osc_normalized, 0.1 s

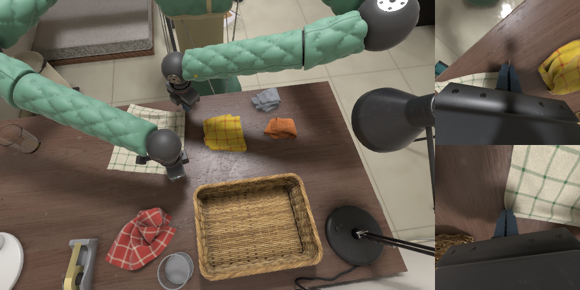R 768 -105 21, 0 0 -100, -97 -26 0, 2. L 534 -68 40, 0 0 -100, 71 71 0, 3. Base. Camera 997 16 740, -40 2 -92, 9 100 -1

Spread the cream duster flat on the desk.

[0.000, 0.000, 0.000, 0.000, 0.000, 0.000, 1.00, 0.000, -0.013, -0.038, 0.000, 0.000, 0.000, 1.00, 0.000, 0.000, 0.000]
